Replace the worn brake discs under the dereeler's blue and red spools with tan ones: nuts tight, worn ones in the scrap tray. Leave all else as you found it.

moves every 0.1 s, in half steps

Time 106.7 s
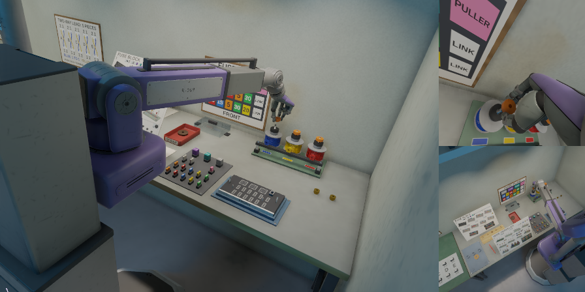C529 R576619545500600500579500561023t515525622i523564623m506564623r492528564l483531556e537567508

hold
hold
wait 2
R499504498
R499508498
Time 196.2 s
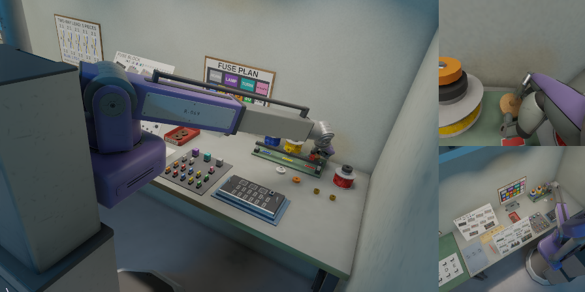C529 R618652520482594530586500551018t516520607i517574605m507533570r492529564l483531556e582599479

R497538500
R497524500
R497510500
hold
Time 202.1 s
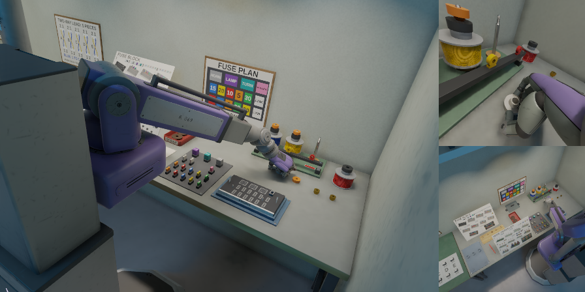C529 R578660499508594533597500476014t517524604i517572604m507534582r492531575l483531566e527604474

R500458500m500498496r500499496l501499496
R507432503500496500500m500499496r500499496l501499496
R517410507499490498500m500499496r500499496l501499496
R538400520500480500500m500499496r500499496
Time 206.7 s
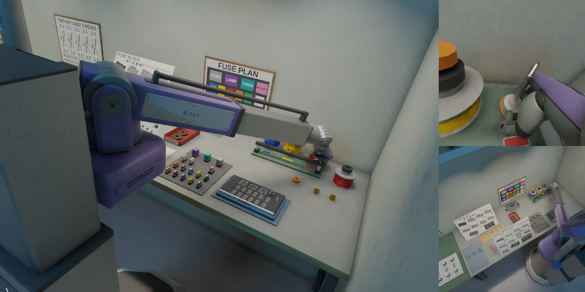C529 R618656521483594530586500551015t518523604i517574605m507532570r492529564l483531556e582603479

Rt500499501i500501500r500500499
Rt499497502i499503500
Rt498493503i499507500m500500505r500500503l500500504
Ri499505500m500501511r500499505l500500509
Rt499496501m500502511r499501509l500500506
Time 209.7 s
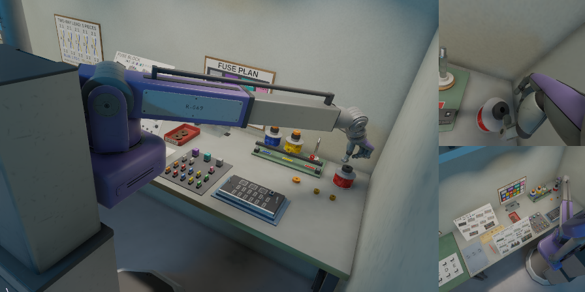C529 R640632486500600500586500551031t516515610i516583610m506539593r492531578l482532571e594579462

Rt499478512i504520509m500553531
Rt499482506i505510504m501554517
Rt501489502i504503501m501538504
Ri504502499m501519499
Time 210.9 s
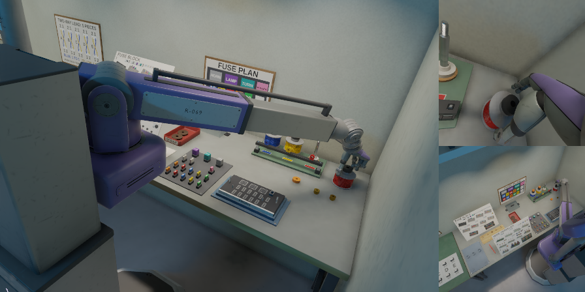C529 R640644486500600500586500552089t515496623i524601620m506600623r492531577l482532570e594589462

R497534500
R499520498t500495499
R499508498
hold
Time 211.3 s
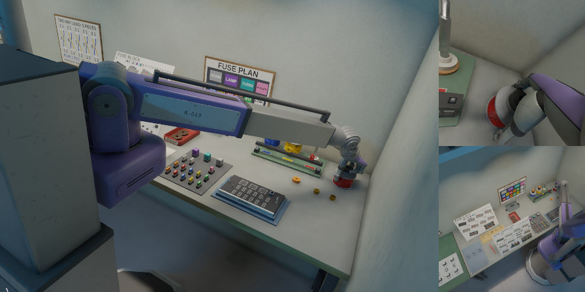C529 R640650486500600500586500552092t515494622i524600620m506602623r491531578l481532570e594594462

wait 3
R498498501
hold
R497498500
hold
hold
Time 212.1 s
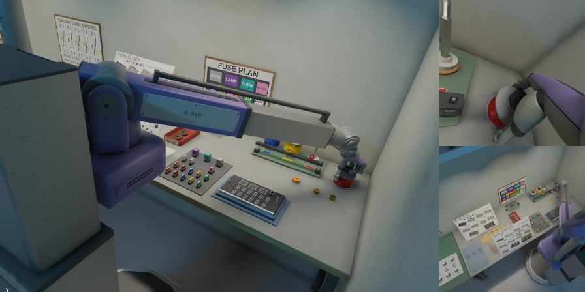C529 R639650486500600500586500551092t515494622i524600620m506602623r491531578l481532570e594594462

hold
Rt500504500i500497501m500496500
Rt500505500i500496501m500495500
Rt500505500i500496501m500495500
Rt500505500i500501500m500495500
Rt500505500i500503499m500495500
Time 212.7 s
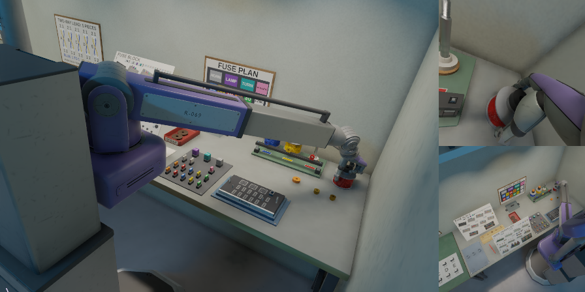C529 R639650486500600500586500551082t515499622i524597621m506596623r491531578l481532570e594594462

Rt500505500m500495500
Rt499504500m500495500
Rt499504500m500495500
Rm500495500
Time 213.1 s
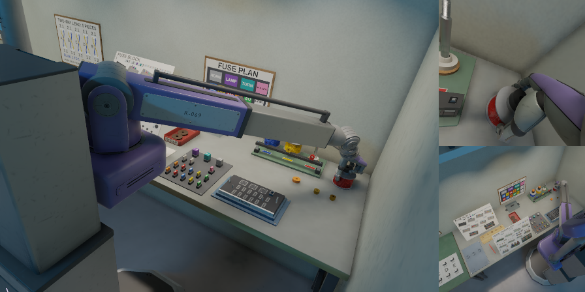C529 R639650486500600500586500551075t515505622i524600620m506590623r491531578l481532570e594594462

Rt500503500m500495500
Rt501500500m501500500
Rt501516499i500491502m500491499r500500498l501500499
Rt502535494i499482503m500481497r501499496l502499497
Rt504548487i499475503m499473494l502499496
Rm499473494r500499496l502500496
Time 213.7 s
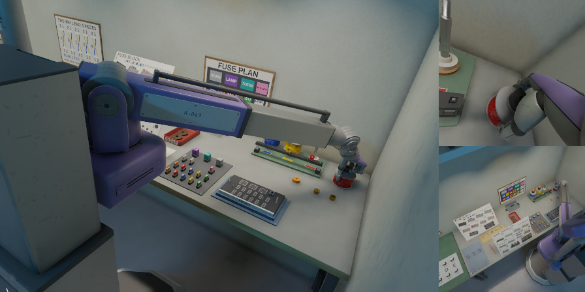C529 R639650486500600500586500551068t515508622i523594622m506587623r492531575l482531568e594594462

Rt504550483i499476501m499470492r500499496l502500496
Rr500499496l501499496
Rt504551482r500499496l501499496
R497488500m500471493r500499496l501499496
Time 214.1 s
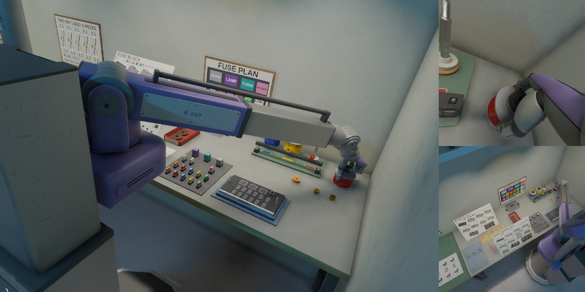C529 R639650486500600500586500551066t515507623i524592622m506586622r492529572l483530562e594594462

R497472500i499479501r500499496
R498446504r500499496l500500498
R496422508t505551482r500499496l500501498
R487404519500504500500
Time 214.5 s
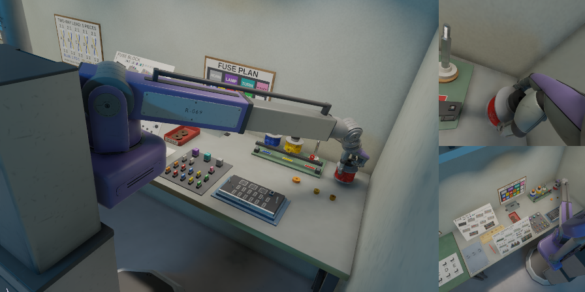C529 R639640486500600500586500552067t515508623i524592622m506587623r492528568l483530559e593586462

R475392537500510500500r500500497l500501499
R462398558500514500500
R454412574500516500500
R449424587500518500500r500501497l501500500
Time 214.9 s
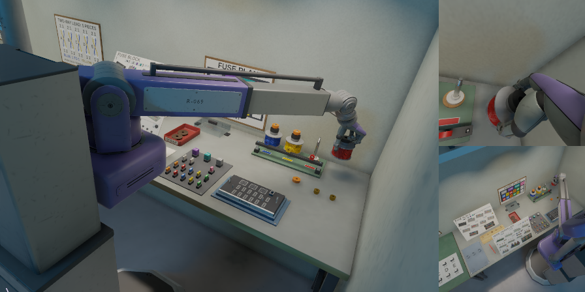C529 R632620498500600500590500543067t515508623i524592622m507587623r492528566l483531557e585568474

R445430592500520500500
R446444587500520500500
R452462578500518500500
R466486556500512500500
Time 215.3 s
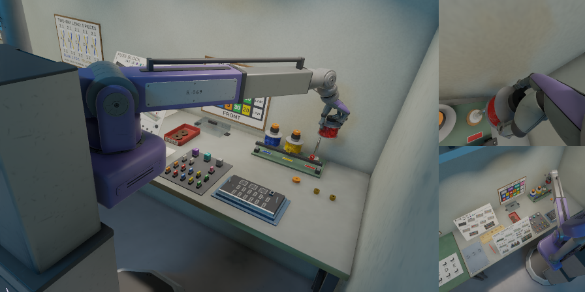C529 R621609516500600500595500530067t515508623i524592622m507587623r492529564l483531557e574559492

R479514529500506500500
R491522509
R498510501
hold
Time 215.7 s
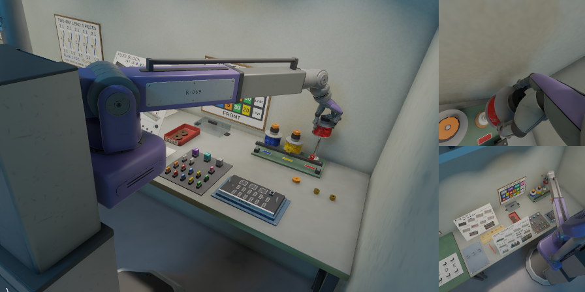C529 R619612520500600500596500527067t515508623i524592622m507587623r492529564l483531557e571562497

hold
hold
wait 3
R498506497501500502500
R498520497501500504500
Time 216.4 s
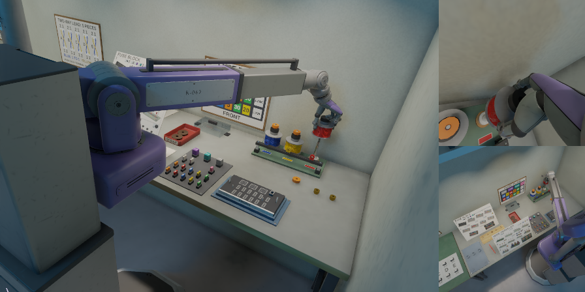C529 R619614520499600500596501527067t515508623i524592622m507587623r492529564l483531557e571562496

R498536497
R498548497
R499554498
R499552498i498479501
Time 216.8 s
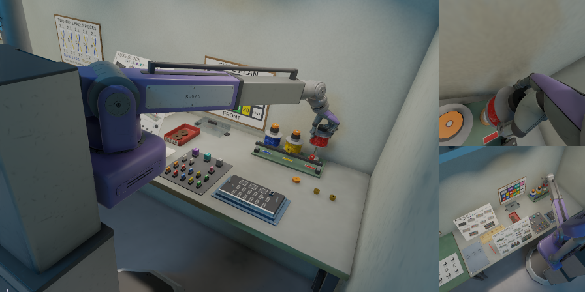C529 R619625520498600500596502527067t515508623i524592622m507587623r492529564l483531557e572571496

R499542498
R497534500
R497528500
R499526498
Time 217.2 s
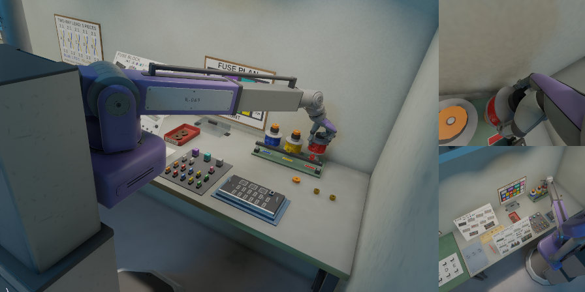C529 R619633520498600500596502527067t515508623i524592622m507587623r492529564l483531557e572578497

R498528497
R499528498
R499526498
R499524498
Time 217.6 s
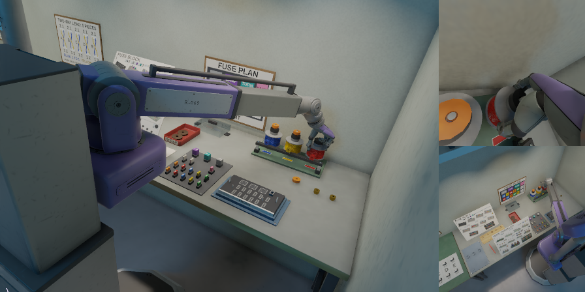C529 R619640520498600500596502527067t515508623i524592622m507587623r492529564l483531557e573584497

R497512500
R497500500
hold
hold
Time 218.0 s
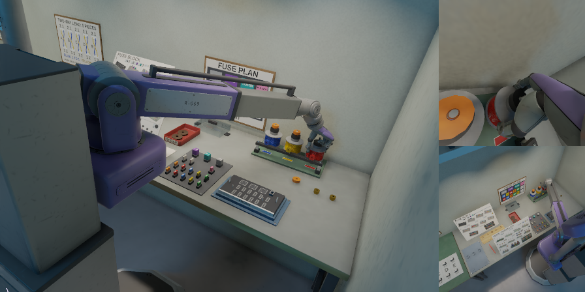C529 R619641520498600500596502527067t515508623i524592622m507587623r492529564l483531557e572586497

R499496498t504540489i499485501m499477496
Rt501514499i499495501m500492500r500500499
Rt500499500i500501500m500501500r500500501
R499496498r499500500
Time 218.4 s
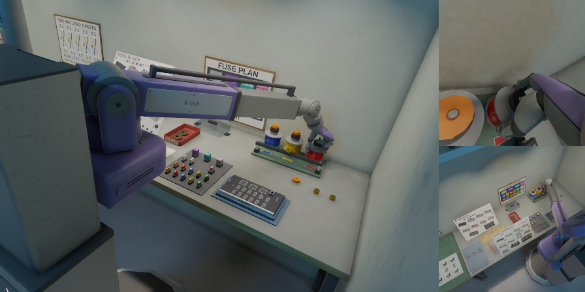C529 R619641520498600500596502527071t515505623i524595622m506588623r493529565l483531557e572586497

Rm500501500r500500499
Rt500501500i500499500m500501500r500500499
Rt500499500i500502500m500503500
Rt500494499i500504499m500506500r500500503l500500502
Rt500491499i500506499m500509500r499501505l499500505
Rt500491499i500505498m500510500r499501505l499501510
